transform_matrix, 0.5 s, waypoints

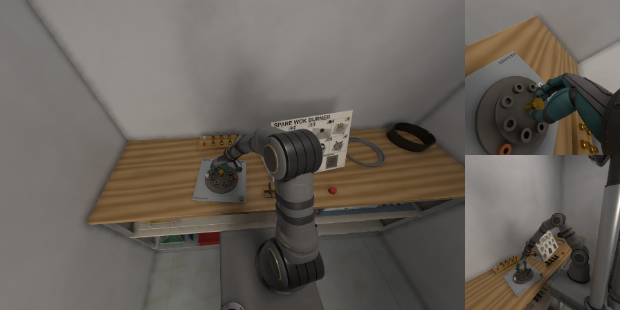R 444 179 69, 1 -4 -100, 20 98 -4, 29, tips 13 18 104, 20 60 105, 5 60 105. Base. Camera 17 153 693, 65 -5 -76, -7 -100 0
matrix: -0.979 0.202 0.010 0.444 0.201 0.979 -0.041 0.179 -0.018 -0.039 -0.999 0.069; gripper: 0.029; thumb: 0.013 0.018 0.104; index: 0.020 0.060 0.105; middle: 0.005 0.060 0.105
base: 0.000 0.000 0.000

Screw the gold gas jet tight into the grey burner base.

matrix: -0.554 -0.823 0.127 0.443 -0.833 0.547 -0.083 0.177 -0.001 -0.152 -0.988 0.068; thumb: 0.013 0.019 0.104
